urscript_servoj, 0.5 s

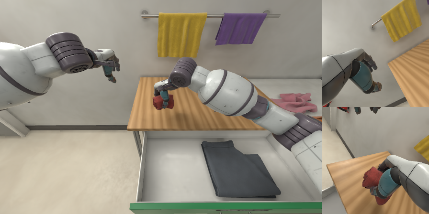R joints 95 36 -62 113 51 -79 37, 728 -6 261, 1 0 -100, 86 51 1, 29, tips 21 32 153, 29 81 154, 6 83 155. L joints 111 61 -71 124 37 -72 66, 771 229 412, 41 0 -91, -91 0 -41, 50, tips 21 -23 154, 30 -93 155, 6 -93 154. Torso joints 382. Base. Head 0 42. Camera 237 0 672, 74 0 -67, 0 -100 0
servoj([1.6564, 0.6241, -1.0842, 1.9665, 0.8970, -1.3704, 0.6510]) # right
rq_move(192) # right
set_thumb([0.021, 0.032, 0.153]) # right
set_index([0.029, 0.081, 0.154]) # right
set_middle([0.006, 0.083, 0.155]) # right
servoj([1.9336, 1.0730, -1.2413, 2.1663, 0.6378, -1.2501, 1.1523]) # left
rq_move(147) # left
set_thumb([0.021, -0.023, 0.154]) # left
set_index([0.030, -0.093, 0.155]) # left
set_middle([0.006, -0.093, 0.154]) # left
set_torso([0.382])
set_base([0.000, 0.000, 0.0000])
set_head([0.0001, 0.7340])

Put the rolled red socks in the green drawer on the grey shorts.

rq_move(195) # right
set_thumb([0.021, 0.033, 0.153]) # right
set_middle([0.006, 0.083, 0.154]) # right
rq_move(146) # left
set_thumb([0.021, -0.022, 0.154]) # left
set_middle([0.006, -0.094, 0.154]) # left
set_base([-0.007, -0.008, 0.0001])
